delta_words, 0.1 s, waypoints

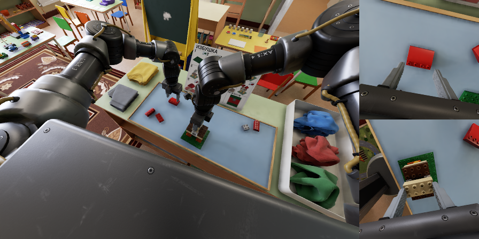R 89 512 268, 0 100 0, 53 0 85, 57. L -45 593 497, 0 100 -1, 87 0 -49, 63. Base. Camera 665, 0 87 49, 100 0 0

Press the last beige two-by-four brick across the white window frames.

R right 1 up 1 tipaway 0 close 39 L up 1 tipaway 0 B500500500
